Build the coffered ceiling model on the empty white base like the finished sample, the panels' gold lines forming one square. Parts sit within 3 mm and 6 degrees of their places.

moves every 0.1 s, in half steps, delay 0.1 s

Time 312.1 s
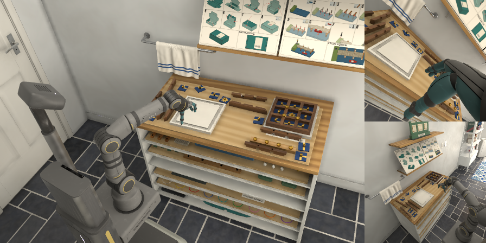C543 R475770546500600500556500583081t513490603i518589604m503590605e398734480

hold
R502494500
R502482500e500482500
R502462500e500464500
R500444502e500448500
R500434502e500442502
R500432502e500442502
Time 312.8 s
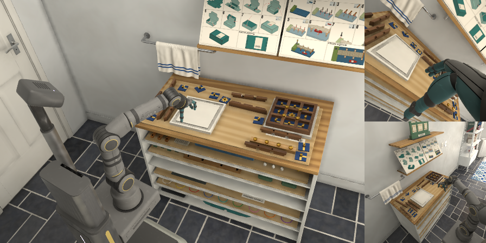C543 R475766546500600500556500583081t513490603i518589604m503590605e398730480

R502438500e500442502
R502442500e500442500
R502450500e500442498
R500462502e500448498
hold
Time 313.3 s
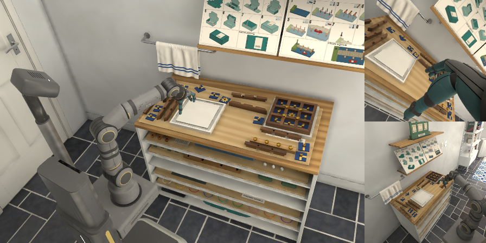C543 R475754546500600500556500583081t513490603i518589604m503590605e398719481

hold
hold
R502498500
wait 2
B503500501
B511501504
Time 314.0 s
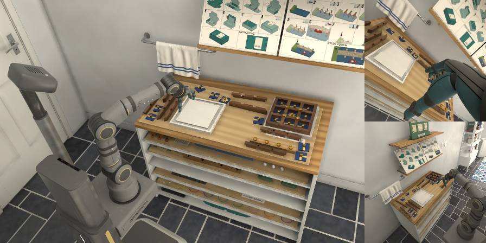C543 R475751546500600500556500583081t513490603i518589604m503590605e398715480

B524503509
B538506514
B551507518
B559509522
B564509524
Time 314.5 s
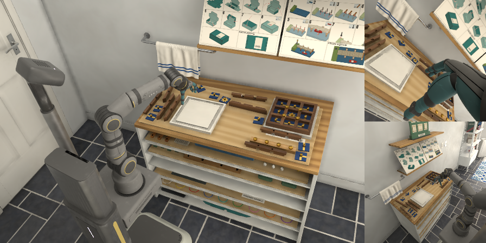C543 R477751558500600500553500585081t513490603i518589604m503590605e404715494

B565510524
B563509523
B558508522
B550507519
B539505514
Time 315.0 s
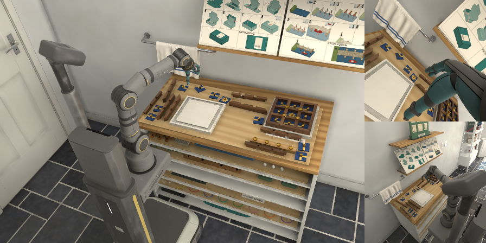C543 R484751599500600500546500589081t513490603i518589604m503590605e415715524

B525504509
B511501504
hold
hold
hold
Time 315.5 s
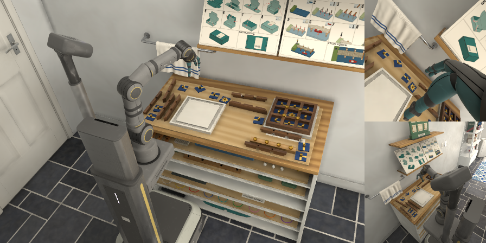C543 R485751612500600500543500590081t513490603i518589604m503590605e419715535

hold
hold
R499504504498496500500
R495516513493484497500
R486534528487466497500
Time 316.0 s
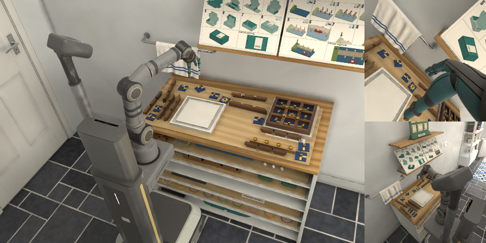C543 R485751611500600500543500590081t513490603i518589604m503590605e419715535

R477556544480446494500
R466576559476424493500
R457596571474406494500
R447610580478390495500
R437622582485378497500
